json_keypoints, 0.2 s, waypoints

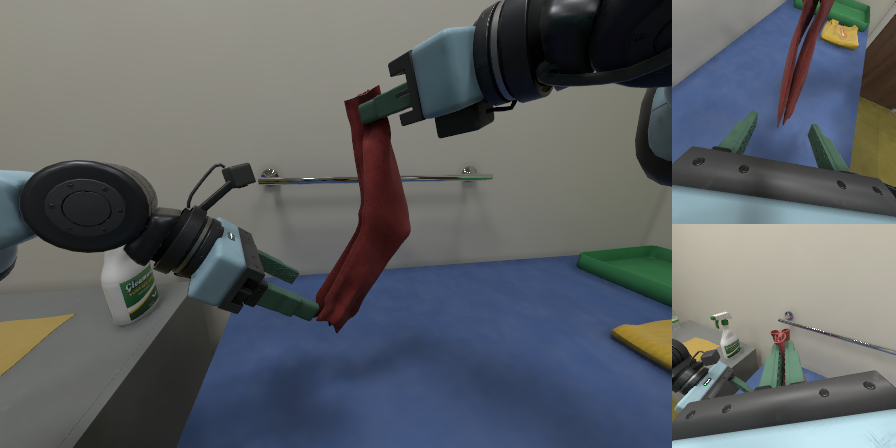R 557 -98 413, 87 47 -17, 50 -82 27, 5. L 540 0 197, 24 -74 -63, -96 -29 -4, 71. Base. Head -8 18. Camera 266 -13 374, 94 -13 -31, -14 -99 0
{"right": {"points": [452.7, -154.6, 433.8, 550.3, -87.9, 409.4, 562.9, -108.7, 416.2]}, "left": {"points": [510.2, 88.7, 272.5, 496.0, -12.8, 195.2, 583.2, 13.3, 198.5]}, "base": [0.0, 0.0, 0.000], "head": [-0.140, 0.315]}

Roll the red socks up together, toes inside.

{"right": {"points": [452.9, -154.3, 432.8, 551.8, -89.9, 409.2, 561.8, -106.3, 414.6]}, "left": {"points": [523.7, 43.0, 236.6, 511.1, -58.7, 159.3, 597.8, -30.6, 162.0]}, "base": [0.1, 0.2, 0.000], "head": [-0.139, 0.323]}
